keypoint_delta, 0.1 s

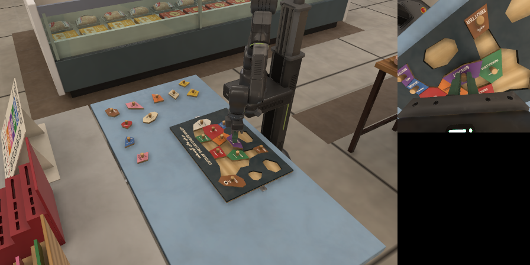R 146 899 1041, 0 100 0, 2 0 -100, 13. Base. Camera 945, -1 64 77, 100 1 0

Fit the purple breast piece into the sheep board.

R500503501499499487499499513 B500500500
